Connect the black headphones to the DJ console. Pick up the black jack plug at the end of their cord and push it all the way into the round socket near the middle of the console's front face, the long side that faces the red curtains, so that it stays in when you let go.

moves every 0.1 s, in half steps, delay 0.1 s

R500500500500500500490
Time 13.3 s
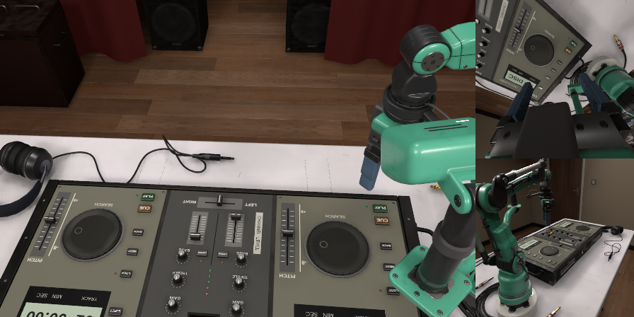C547 R543616350500600500576500565076

R493506508501498502500
R483514518501494504479
R466526538500486507500
R448540557503478510489
R432552573504472515500
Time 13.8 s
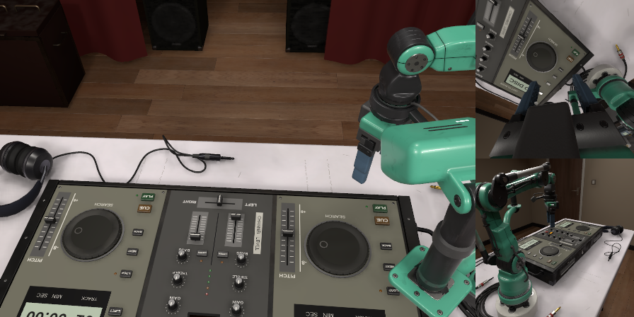C547 R536621357495600500570503572045

R427556577505470516492
R427556579505470516500
R427556579505470516500
R427556579506472518500
R426556578508472517500
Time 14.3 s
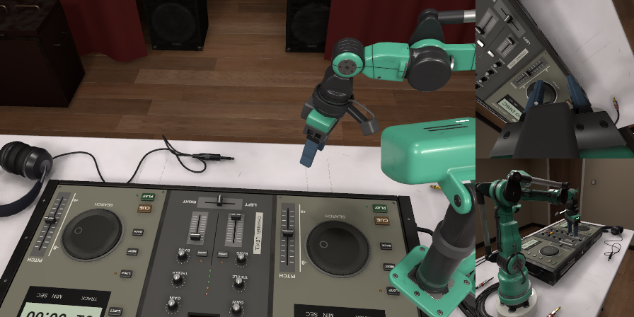C547 R518636377481598501548509587037

R424558579509470516500
R427556579509472516500
R427556579510472517500
R427556579512472516500
R427556577512472516500
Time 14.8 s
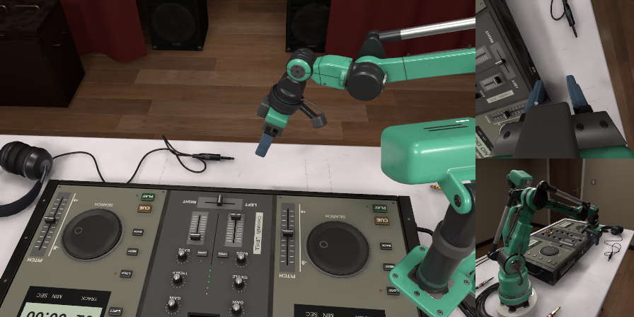C547 R498650397467594502523506597037

R426556578510472517500
R431558564508476514500
R439562548507482510500
R453558530505490506500
R471542512502496503500
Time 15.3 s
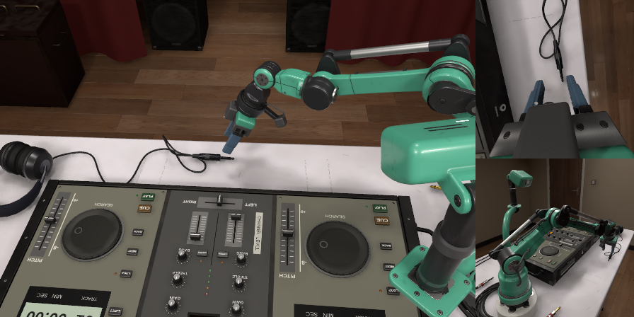C547 R482666412457590501504501600037

R485526504
R494512499
hold
hold
hold
R496508501500500500494
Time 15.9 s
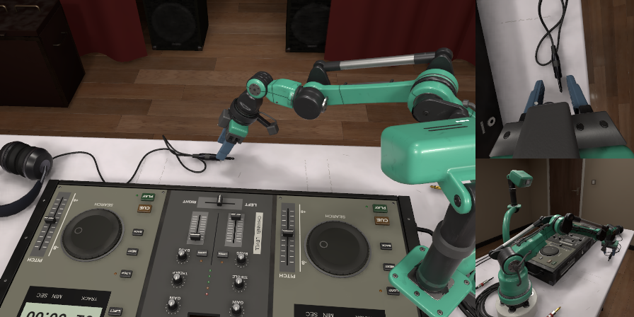C547 R480669412456590502504500600037

R491518504500500500491
R485530506
R480536507
R484530505
R490518503501500502500
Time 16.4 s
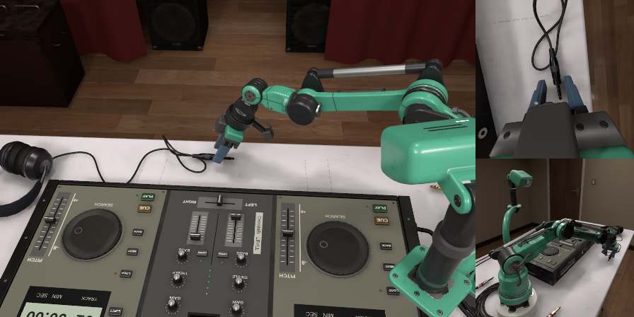C547 R477675413456590502504500600028

hold
R498502501
hold
R500500500500500500473
hold
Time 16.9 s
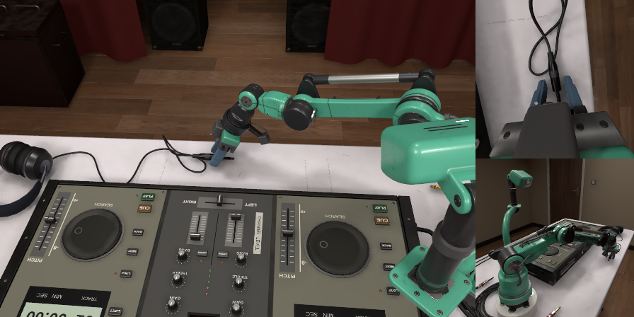C547 R476677413456590502504500600028

hold
hold
hold
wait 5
R503494500
R508486497499502498500
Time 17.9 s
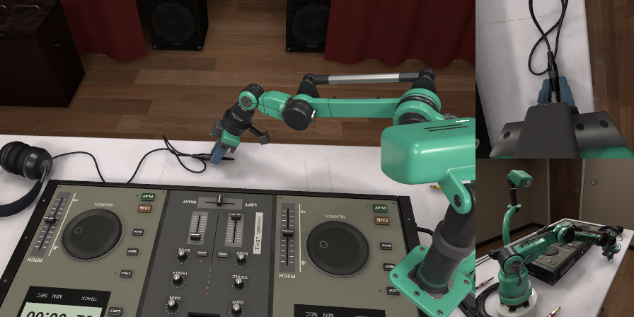C547 R476677413456590502504500600013

R515476494498512497500
R523472490496524495500
R532472489494542492500
R540480487494558489500
R545488486494570489500
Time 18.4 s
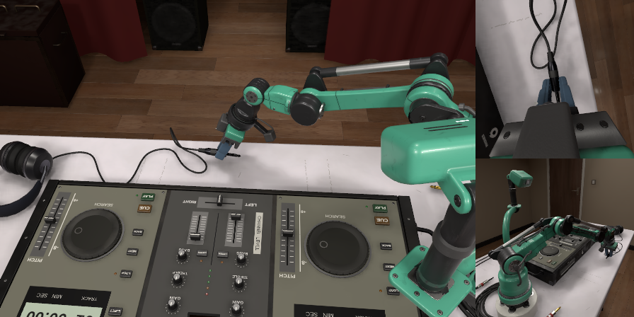C547 R482671411461592508526502597013

R546494485496576491500
R545502486497578492500
R546508485501578494500
R544514485503572498500
R540520487503562500500
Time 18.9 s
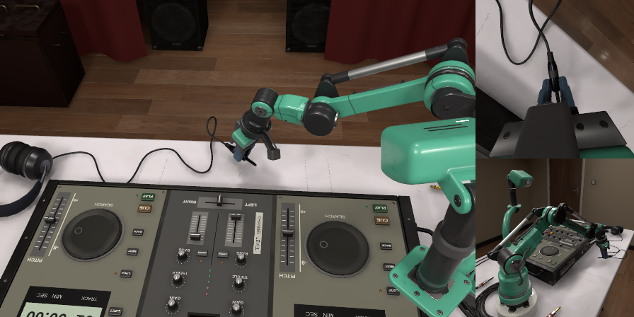C547 R494671408479594527580500560013

R530526490503542500500
R520528493503526500500
R509522496500512500500
R504514499
R503506500
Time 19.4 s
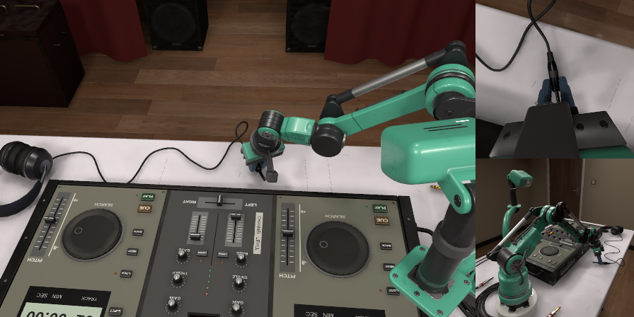C547 R500677406487593533593500536013

hold
hold
R499500498500500500523
hold
hold
hold
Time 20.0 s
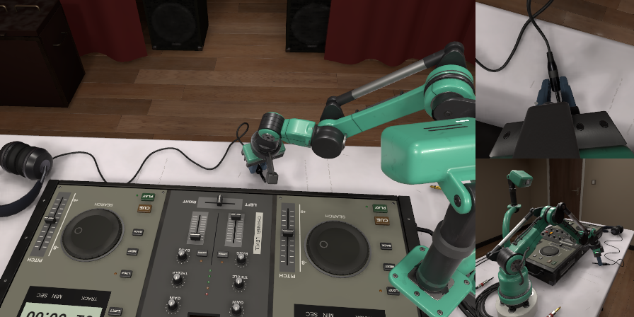C547 R500677406487594533593500536035

hold
hold
R500494500
R500486500
R500476500499488496500
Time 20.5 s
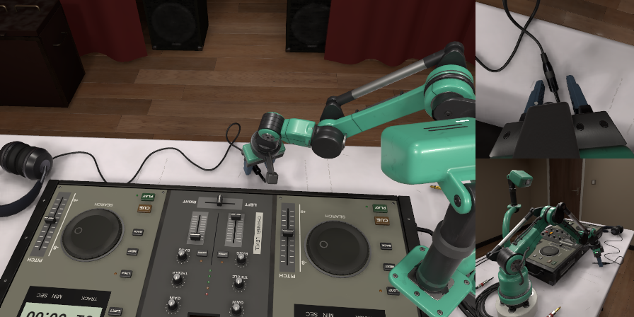C547 R500676406487594533593500536036

R500470500499470488500
R501472502500444480500
R500482503498418471500
R498492501498398467500
R498496501496390465500
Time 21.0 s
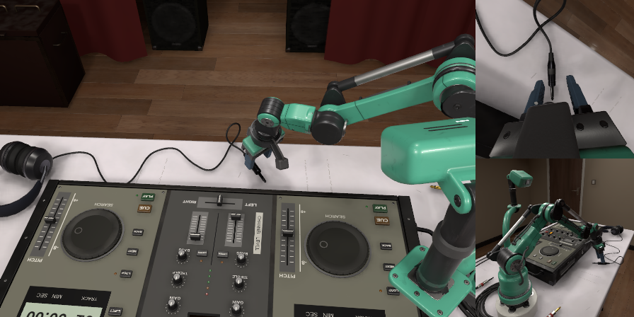C547 R500670406489596527567487573036

R500498500494388469500
R500498500493386470500
R500498500492384476500
R498498501492386479500
R498500501490386483500
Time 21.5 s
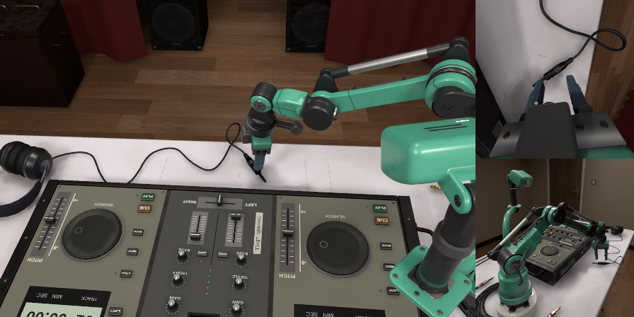C547 R500670406494599513472486595036

R500502500488384484500
R501502502489386488500
R500502500487384492500
R500502500486386495500
R498502501483388498500
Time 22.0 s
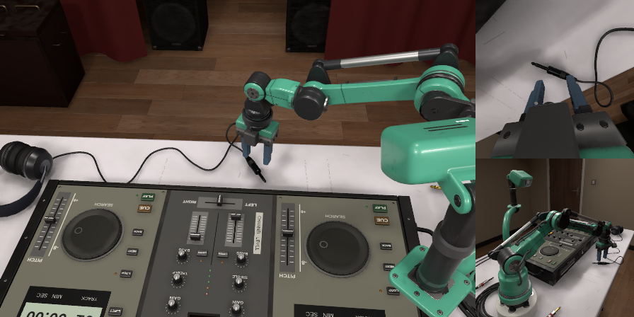C547 R499670406500600498404500527036

R500502503487406500500
R500502500490432500500
R500502500494462502500
hold
R500500500500496500500
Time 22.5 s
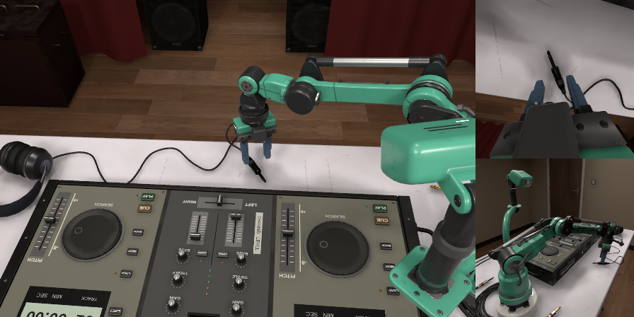C547 R499671406503599490406500466036

hold
hold
hold
R499506498500494500496
R496514498500486500492
R496526498500482500500
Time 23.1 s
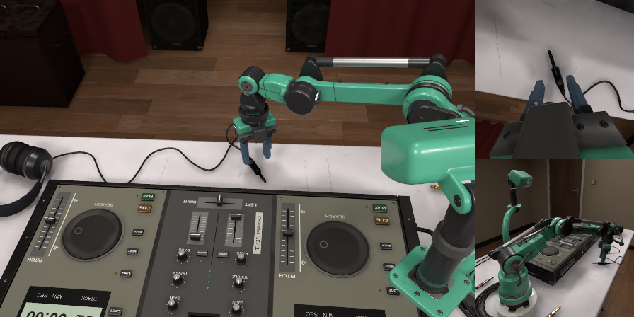C547 R499671406504599490407500463036

R496534495500482500500
R498530497500488500500
R499522498
hold
hold
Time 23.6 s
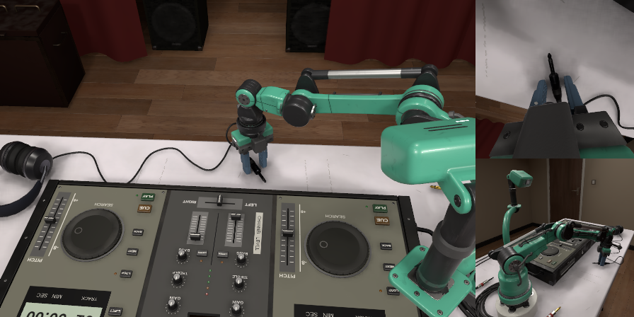C547 R499678406505599491411500454028

hold
R500500500500500500472
hold
hold
hold
hold
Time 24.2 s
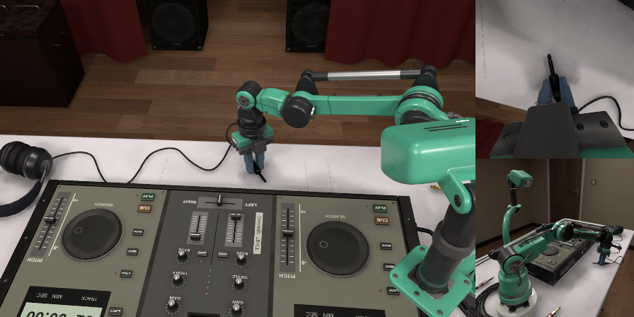C547 R499678406505599491411500454013

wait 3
R499492496
R498486491500504500500
R497480482498518501500
R496478475498532501500
R493482468500550500500
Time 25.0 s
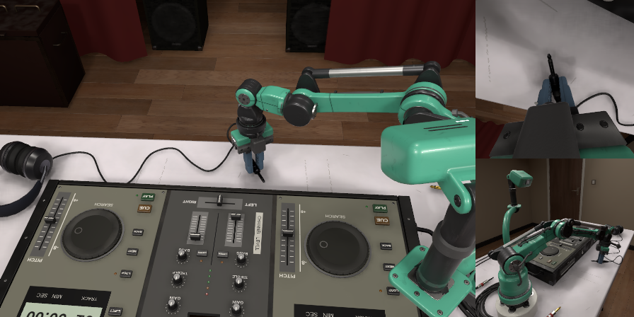C547 R498674402503599490407499464013

R492490466500560500500
R491494462499558498500
R494494462499546498500
R496496471500528500500
R497496480500514500500
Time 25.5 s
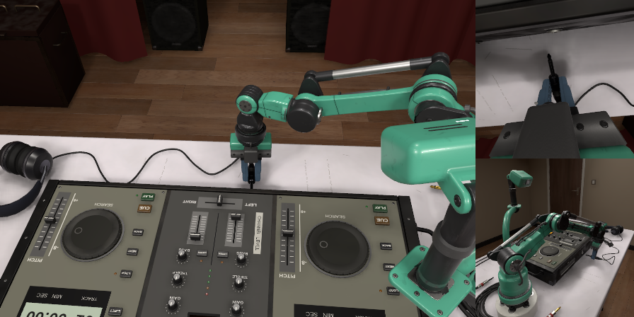C547 R496673393499599489400500506013

hold
hold
hold
R500500500
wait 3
R494502495500502500500
R487502490
R489502486501502502500
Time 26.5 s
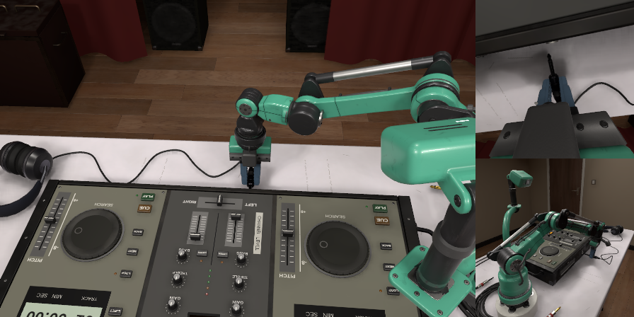C547 R495672391499599489400500508013

R495500486
R499500488
R499500488
R500502493
R500504497
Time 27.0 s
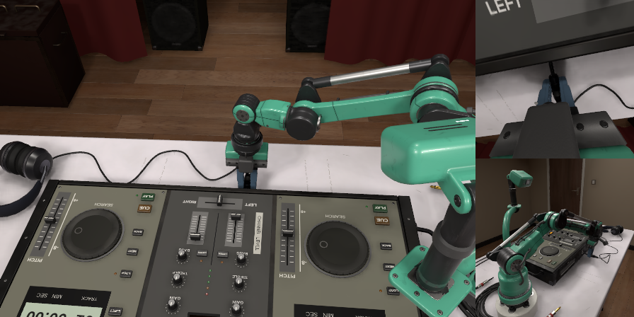C547 R494673388499599490400499509013

R500500497
R500494497
R498496497
R496500498
R500502500
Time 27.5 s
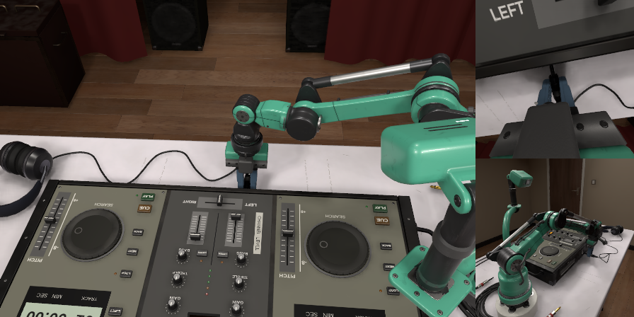C547 R494672388499599490400500509013

R504502499
R503500498
R501500494
R499500496
hold
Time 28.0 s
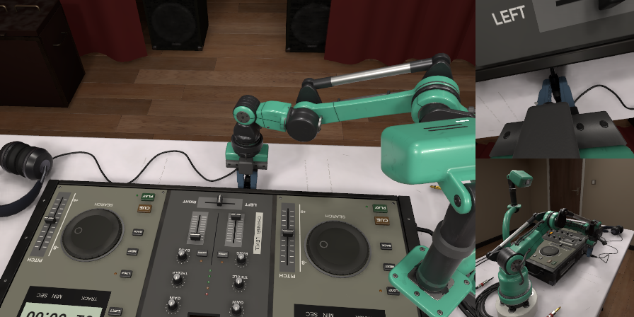C547 R494672387498599489400499509013

hold
R498500494
R499500488
R499500478
R498500471
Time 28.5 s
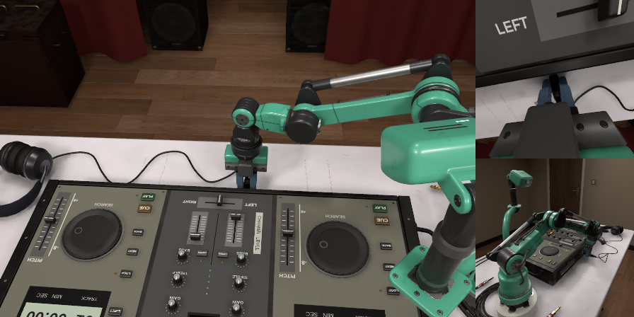C547 R494672385498599490400499509013

R497500470
R497500470
R497500470
R498500477
R498500481
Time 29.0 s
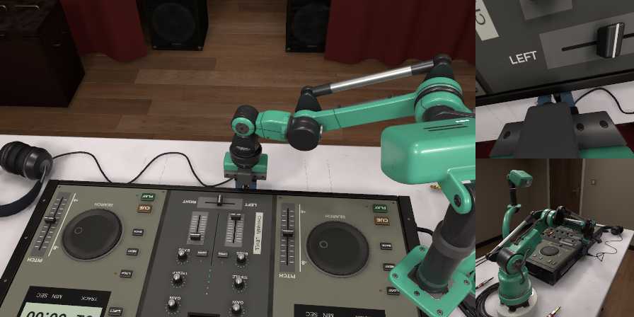C547 R494672382499600492400499510013

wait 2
R499500488
R499500496
R500500500
R501500502
hold
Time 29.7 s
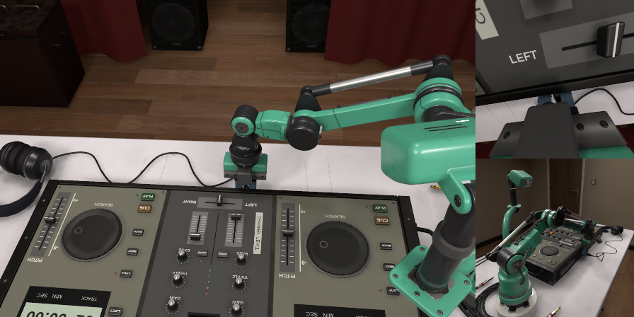C547 R494672382498599490400499509013

hold
R501500502499500498523
hold
hold
hold
hold
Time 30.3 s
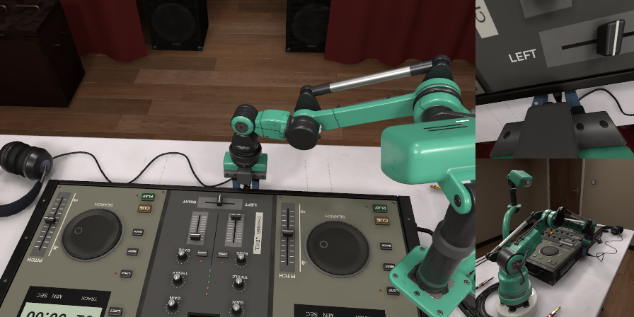C547 R494672382499599489400500509036

hold
R498492501
R498478501
R502458509
R504438525
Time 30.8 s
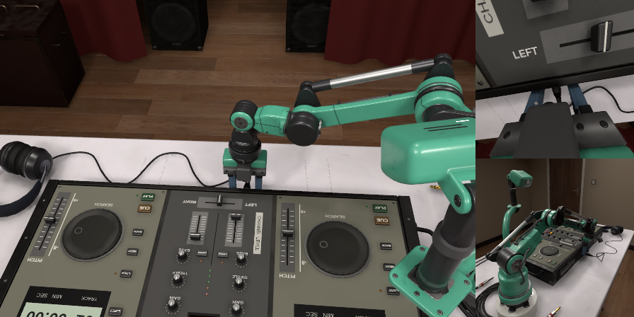C547 R494668382499599489400500509036

R505432534
R504444532
R501464522
R501484512
hold
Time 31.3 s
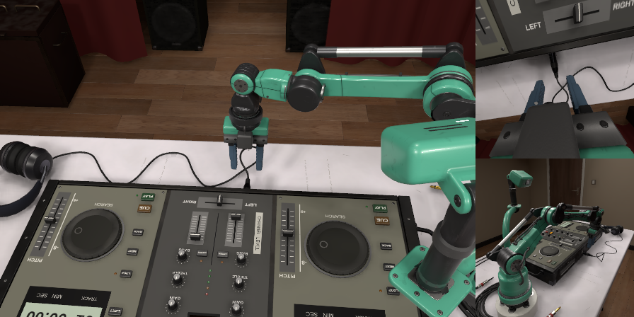C547 R494656389499599489400500509036

hold
hold
hold
hold
hold
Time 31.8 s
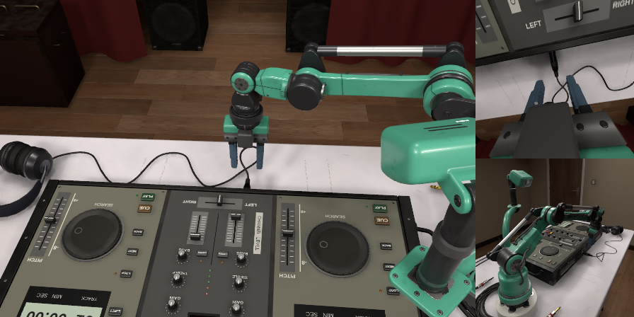C547 R494656389499599489400500509036

hold
hold
hold
